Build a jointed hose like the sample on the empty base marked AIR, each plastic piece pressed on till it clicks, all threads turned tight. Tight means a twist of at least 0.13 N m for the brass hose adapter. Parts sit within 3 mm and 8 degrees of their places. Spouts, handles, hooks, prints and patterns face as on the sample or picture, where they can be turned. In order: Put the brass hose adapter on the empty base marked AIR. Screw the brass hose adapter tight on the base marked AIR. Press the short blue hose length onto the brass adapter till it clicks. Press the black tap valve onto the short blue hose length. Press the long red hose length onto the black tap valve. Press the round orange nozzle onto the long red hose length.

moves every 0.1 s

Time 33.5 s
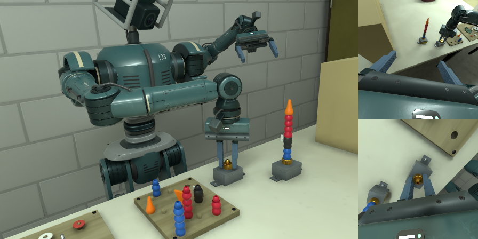C517 R526586423500600501406500534024e452537414 L570524508509556417400509496110e532527611

R501500499499554500500
R501500499499552500500
R501500499499543501500
R501500499499531501500
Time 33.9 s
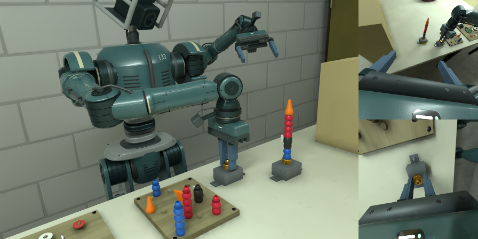C517 R526586423500600501451499587024e452539414 L570524508508556417400509496110e532527611

R501500499499516500500
hold
R500500499500501500500
hold
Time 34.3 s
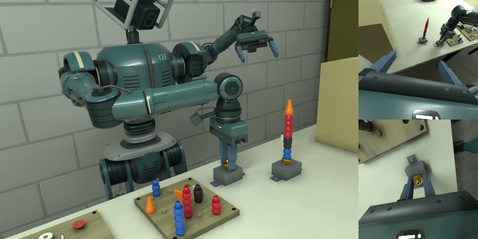C517 R526586423500600501459499591024e452539414 L570524508508556417400509496110e532527611

R501500499499498500511
R501500499500488500500
R500500500500476500500
R500500500500462500500
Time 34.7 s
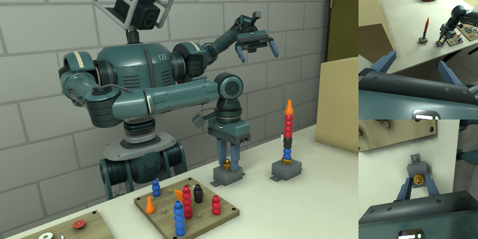C517 R527586422500600500443499582035e452538414 L570524508508556417400509496110e532527611

R500500500501451500500
R500500501501447500500
R500500500501447500500
R500500500500446500500
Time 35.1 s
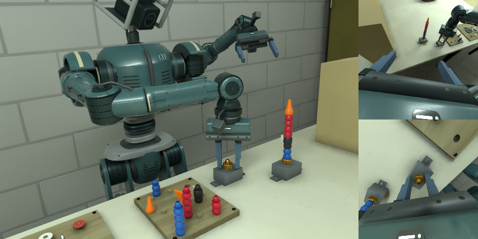C517 R527586422499600501400499509035e452537414 L570524508508556417400509496110e532527611

R500500500500446500500
R500500500501446500500
R500500500501446500500
R500500500501446500500
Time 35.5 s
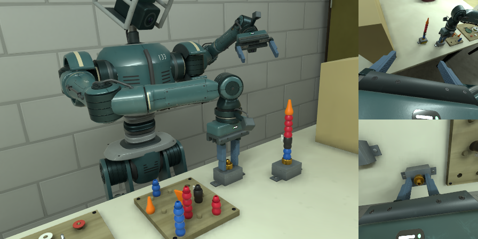C517 R527586422499600500420500440035e452535414 L570524508508556417400509496110e532527611

R500500500501446500500
R500500500501446499500
R500500500501446499500
R500500500500446500500
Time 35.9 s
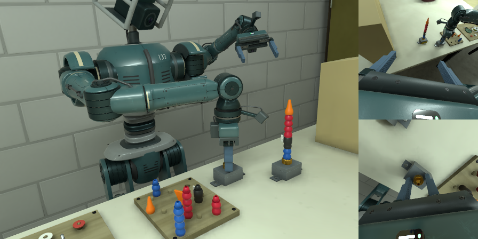C517 R527586422500600501489501401035e452534414 L570524508508556417400509496110e532527611

R500500500500446500500
R500500500501446500500
R500500500501446500500
R500500500501446500500
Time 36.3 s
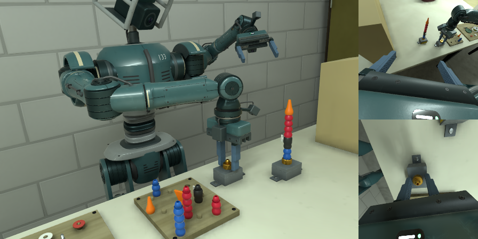C517 R527586422500600501573501432035e452533414 L570524508508556417400509496110e532527611

R500500500501446500500
R500500500500446500500
R500500500500446500500
R500500500501446500500
